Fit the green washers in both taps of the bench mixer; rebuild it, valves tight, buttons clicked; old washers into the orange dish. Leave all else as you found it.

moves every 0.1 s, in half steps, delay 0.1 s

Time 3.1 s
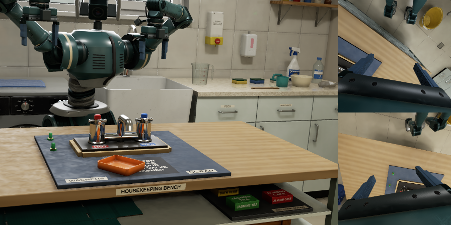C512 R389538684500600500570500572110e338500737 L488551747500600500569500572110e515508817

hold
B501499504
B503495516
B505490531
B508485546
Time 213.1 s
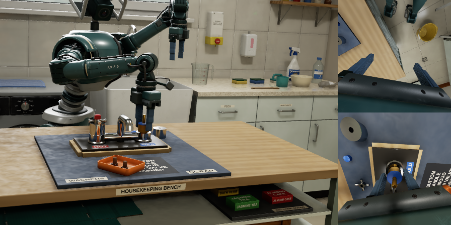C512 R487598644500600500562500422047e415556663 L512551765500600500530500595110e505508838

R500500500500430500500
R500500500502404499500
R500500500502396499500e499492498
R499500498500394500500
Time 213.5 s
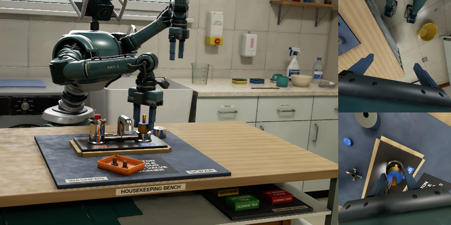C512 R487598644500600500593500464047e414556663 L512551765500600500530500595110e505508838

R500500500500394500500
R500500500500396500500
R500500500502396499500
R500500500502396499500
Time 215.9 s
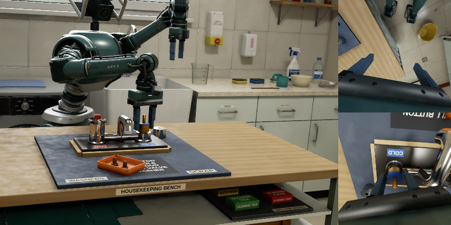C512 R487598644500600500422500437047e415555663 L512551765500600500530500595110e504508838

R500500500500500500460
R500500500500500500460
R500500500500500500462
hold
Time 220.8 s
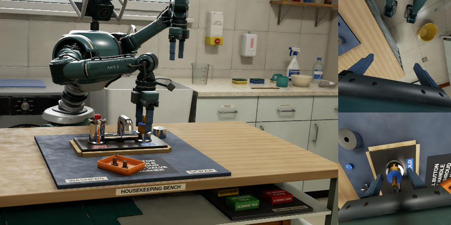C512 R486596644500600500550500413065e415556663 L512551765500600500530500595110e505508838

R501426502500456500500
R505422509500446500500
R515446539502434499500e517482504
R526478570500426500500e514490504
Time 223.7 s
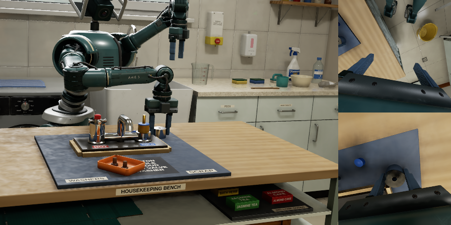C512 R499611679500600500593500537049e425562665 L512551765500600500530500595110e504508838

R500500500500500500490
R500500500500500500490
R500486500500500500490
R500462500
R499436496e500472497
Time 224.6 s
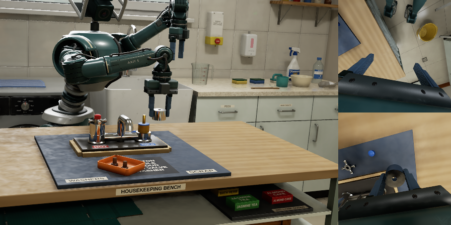C512 R497589673500600500593500538048e425555665 L512551765500600500530500595110e504508838

R472442427
R469452421500500500500
R468458417
R469474418
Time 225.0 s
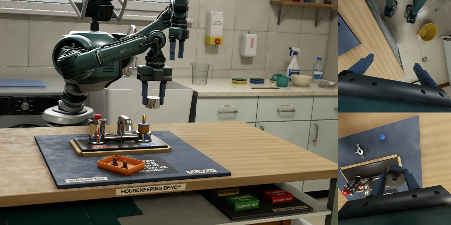C512 R491578656500600500593500537048e421551664 L512551765500600500530500595110e504508838

R473494426
R480514446
R490528477
R498526494
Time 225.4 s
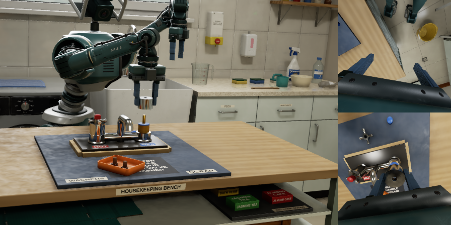C512 R486580644500600500593500537048e419552663 L512551765500600500530500595110e504508838

R500512500
hold
hold
hold
R500510500
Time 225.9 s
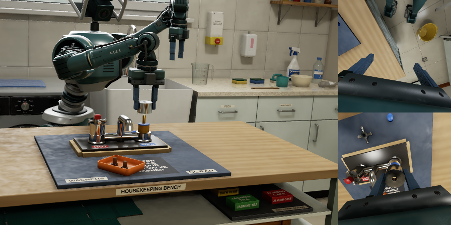C512 R486582644500600500593500537048e418552663 L512551765500600500530500595110e504508838

R500522500
R500534500e490504498
R500538500e489506499
R501536502e492508499
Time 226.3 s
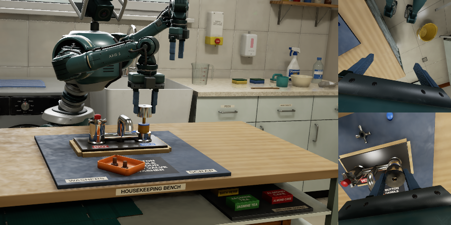C512 R487587644500600500593500537048e416553663 L512551765500600500530500595110e505508838

R501532502e492506499
R500528500
R500528500
R500528500
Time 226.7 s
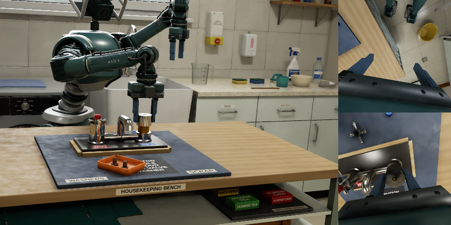C512 R487594644500600500593500537048e415555663 L512551765500600500530500595110e505508838

R500524500
R500514500
hold
R500500500
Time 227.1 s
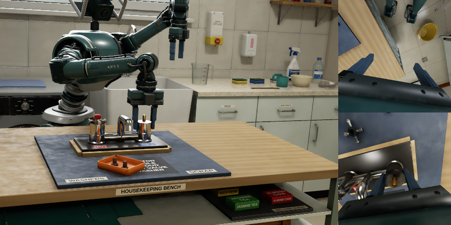C512 R487598644500600500593500537048e415556663 L512551765500600500530500595110e505508838

hold
R500500500500500500526
hold
hold
hold
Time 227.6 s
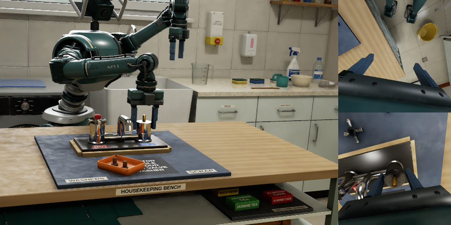C512 R487598644500600500593500537066e415556663 L512551765500600500530500595110e505508838

hold
hold
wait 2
R500494500
R500472500
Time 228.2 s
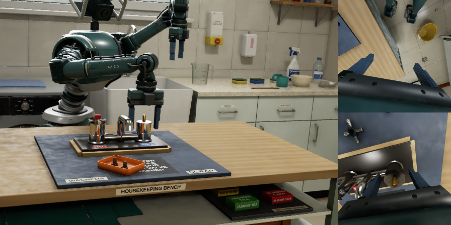C512 R487598644500600500593500537074e415555663 L512551765500600500530500595110e505508838

R500446500
R497424503
R488418508
R462454527
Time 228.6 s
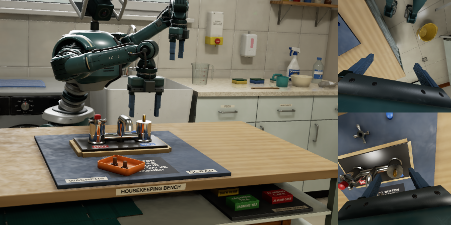C512 R486583645500600500593500537074e416552663 L512551765500600500530500595110e505508838

R431500546
R415530554
R413542559
R415548557503500500500
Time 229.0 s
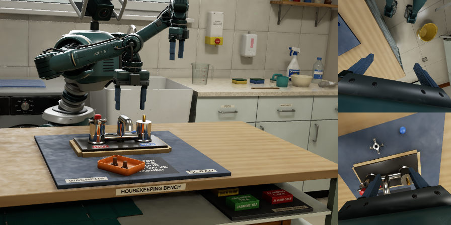C512 R469586656500600499593500537074e397553663 L512551765500600500530500595110e505508838

R418554555
R431570546
R451584534
R473576518
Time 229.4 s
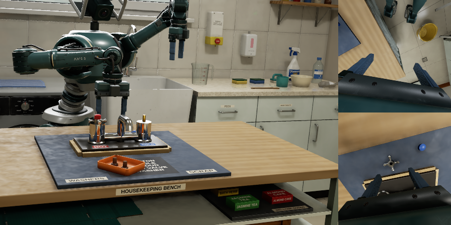C512 R455601665500600500593500538074e379550668 L512551765500600500530500595110e505508838

R488558508e487502503
R497532503e497508500
hold
hold
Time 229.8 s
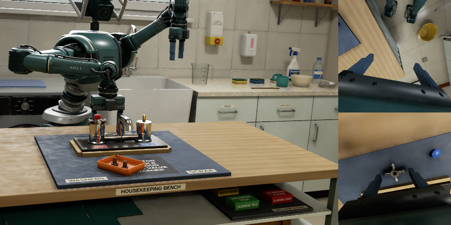C512 R453609666500600500593500538074e378550668 L512551765500600500530500595110e504508838

hold
R502510499
R502518499
R500520497
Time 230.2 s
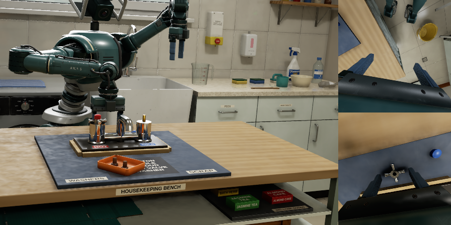C512 R454611666500600500593500538074e378551668 L512551765500600500530500595110e504508838

R499518498
R500512500
hold
hold
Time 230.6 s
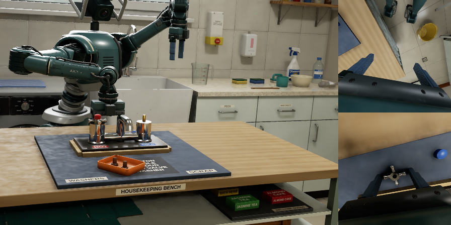C512 R454613666500600500593500538074e378551668 L512551765500600500530500595110e504508838

hold
R500500500500500500460
R500500500500500500460
R500500500500500500460
R500500500500500500460
R500500500500500500490
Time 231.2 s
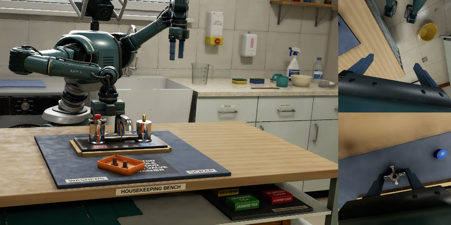C512 R454613666500600500593500538057e378551668 L512551765500600500530500595110e504508838

R500500500500500500490
R500486500500500500490
R500462500
R506436498
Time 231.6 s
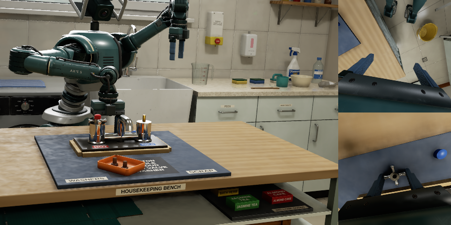C512 R454611666500600500593500538057e378550668 L512551765500600500530500595110e504508838

R516416491
R528410481
R543416471
R558430461
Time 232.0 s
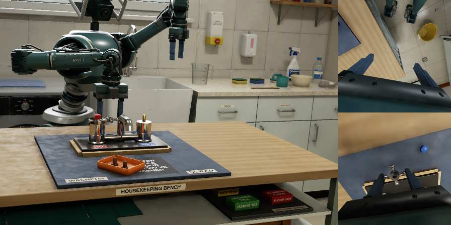C512 R458593663500600500593500537057e385551666 L512551765500600500530500595110e504508838

R570444453
R576454451
R578458449e596494492 Le500500500
R575472449
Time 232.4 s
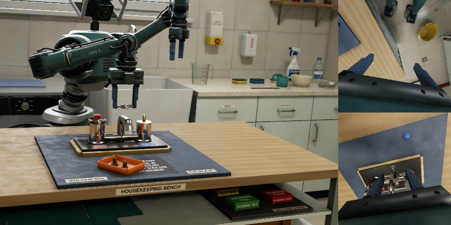C512 R473581653500600501593500537057e406552663 L512551765500600500530500595110e504508838

R572492452
R553514463497500500500
R526530481
R508530493
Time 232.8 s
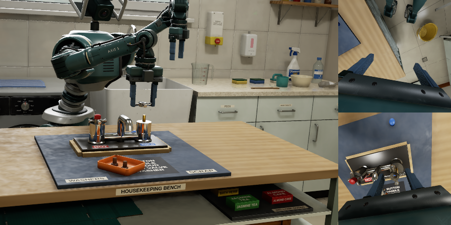C512 R486581645499600501593500537057e418552663 L512551765500600500530500595110e504508838

hold
hold
R500500500
hold
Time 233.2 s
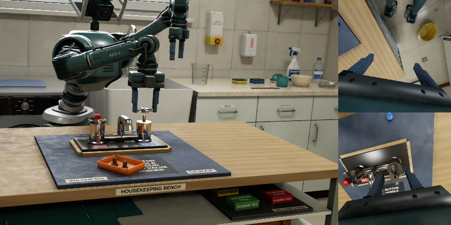C512 R487584644500600500593500537057e417552663 L512551765500600500530500595110e504508838

hold
R500506500
R500514500
R498518501
R500520500
R500520500
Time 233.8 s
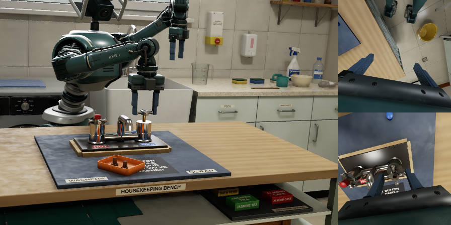C512 R486587644500600500593500537057e417554663 L512551765500600500530500595110e504508838

R500518500
R500518500
R500518500
hold
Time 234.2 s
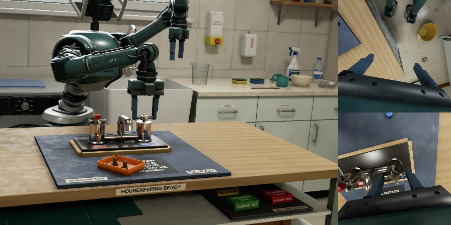C512 R487591644500600500593500537057e416555663 L512551765500600500530500595110e504508838

R500504500
hold
hold
R500502500500500500512
hold
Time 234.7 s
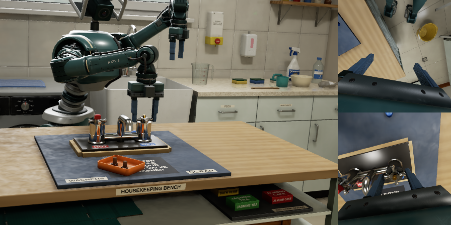C512 R487592644500600500593500537057e416555663 L512551765500600500530500595110e504508838

hold
hold
R500486500
R500464500
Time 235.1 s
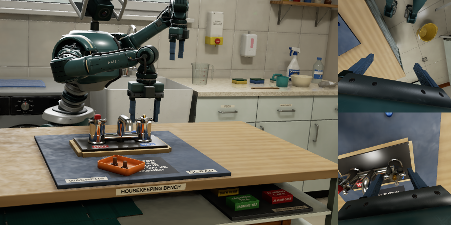C512 R486591644500600500593500537069e416555663 L512551765500600500530500595110e504508838

R498448513
R492444533
R486466557
R478504576
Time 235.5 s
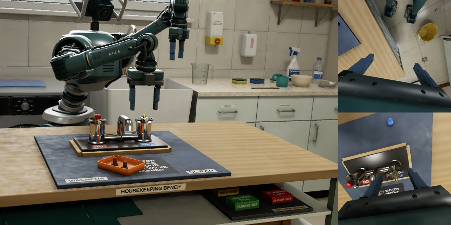C512 R485581651500600500593500537069e415553663 L512551765500600500530500595110e504508838

R475532587
R475540590
R475542590
R476546589e473500499
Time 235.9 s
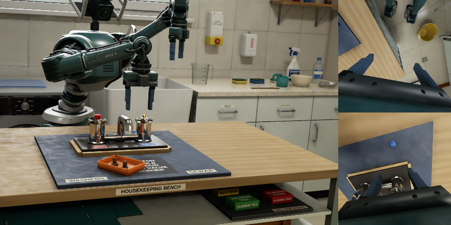C512 R479589670500600499593500538069e407555663 L512551765500600500530500595110e504508838

R480560575
R486574557
R489576536501500502500
R495562515
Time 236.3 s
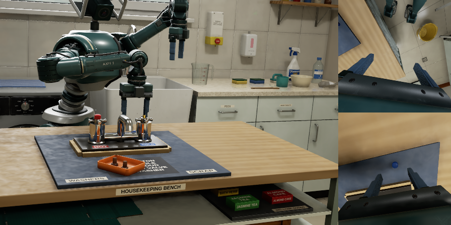C512 R476603683500600500593500538069e403556663 L512551765500600500530500595110e505508838

R498540504
R500518500
hold
hold
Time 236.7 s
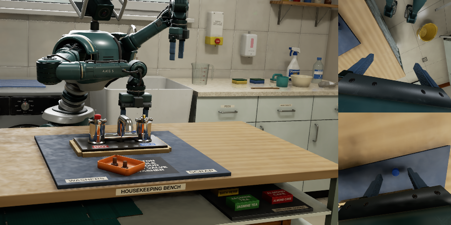C512 R476608683500600500593500538069e403557663 L512551765500600500530500595110e505508838

R503508500500500500469
R506518500
R503524500
R500520500
R500512500
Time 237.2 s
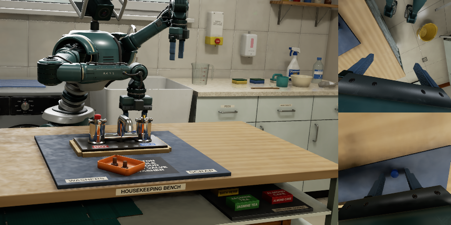C512 R476612683500600500593500538045e403558663 L512551765500600500530500595110e505508838

hold
hold
hold
R500498500500500500462
hold
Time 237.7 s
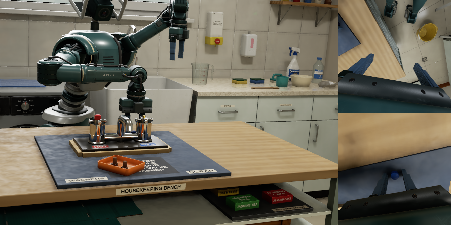C512 R476613683500600500593500538038e403558663 L512551765500600500530500595110e505508838

R500500500
hold
hold
hold
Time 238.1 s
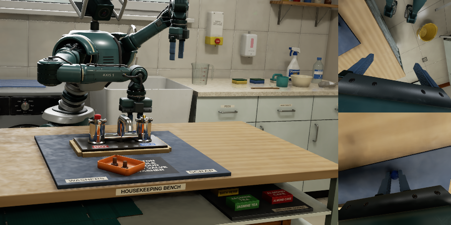C512 R476613683500600500593500538020e403558663 L512551765500600500530500595110e505508838

R500488500
R500464500
R503440492
R507420478
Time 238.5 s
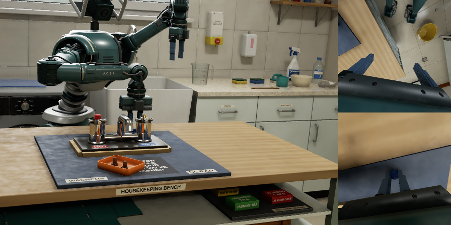C512 R476608683500600500593500538020e404557663 L512551765500600500530500595110e505508838

R512418458
R516430439
R519442423
R521448416
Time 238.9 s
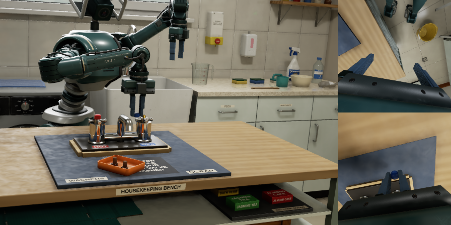C512 R479592673500600500593500537020e407555663 L512551765500600500530500595110e505508838

R522452415e528486499
R522452415499500498500e534482503 Le500498500
R522462418e538488504
R520484422e538490504
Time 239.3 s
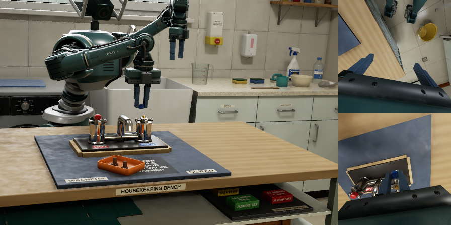C512 R484581654500600501593500537020e415552663 L512551765500600500530500595110e504508838

R515506440
R508526469
R502530493
R500516500
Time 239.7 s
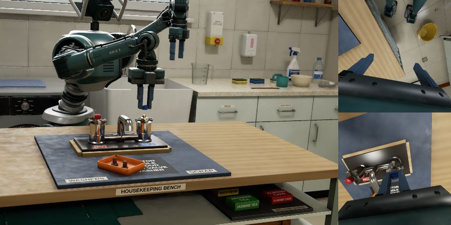C512 R487583644500600500593500538020e417552663 L512551765500600500530500595110e504508838

hold
hold
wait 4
R500508500
R500514500
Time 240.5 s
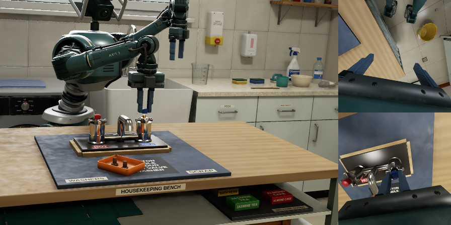C512 R487585644500600500593500538020e417553663 L512551765500600500530500595110e504508838

R502518499
R500518500
R500514500
hold
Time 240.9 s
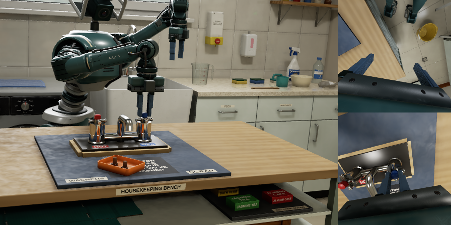C512 R486588644500600500593500537020e416553663 L512551765500600500530500595110e504508838

hold
R500502500500500500510
R500502500500500500508
hold
hold
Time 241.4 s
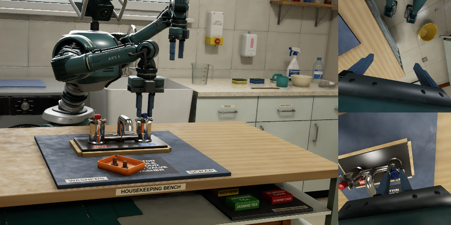C512 R487588644500600500593500537028e416554663 L512551765500600500530500595110e504508838

R500494500
R500484500
R500478500
R500478500
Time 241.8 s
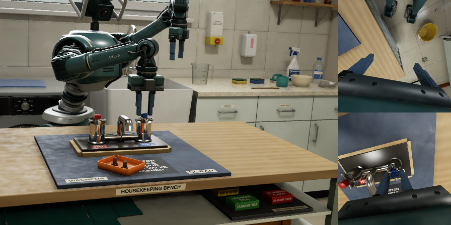C512 R486585644500600500593500537028e417553663 L512551765500600500530500595110e504508838

R500484500
hold
R500498500
hold
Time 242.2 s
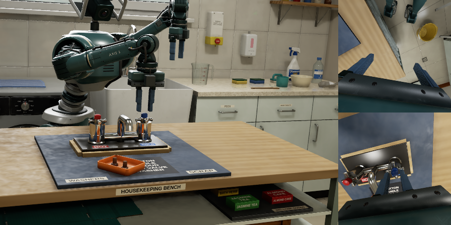C512 R486583644500600500593500537028e417552663 L512551765500600500530500595110e504508838

hold
R500500500500500500472
hold
hold
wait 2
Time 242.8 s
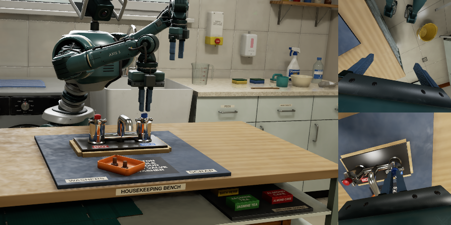C512 R486583644500600500593500537001e417552663 L512551765500600500530500595110e504508838

hold
R500504500
R500512500
R500518500
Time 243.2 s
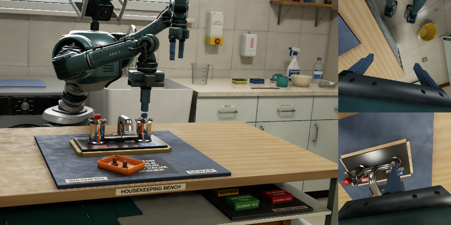C512 R487584644500600500593500538000e417553663 L512551765500600500530500595110e504508838

R502518499
R502522499
R502530499
R502534499
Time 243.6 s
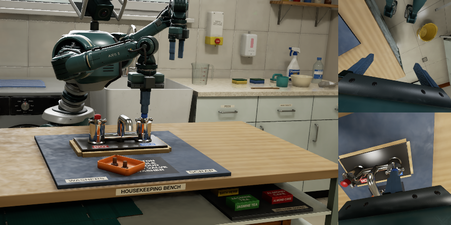C512 R486585644501600500593499537000e417553663 L512551765500600500530500595110e504508838

hold
hold
R502524499503500503530
R502514499
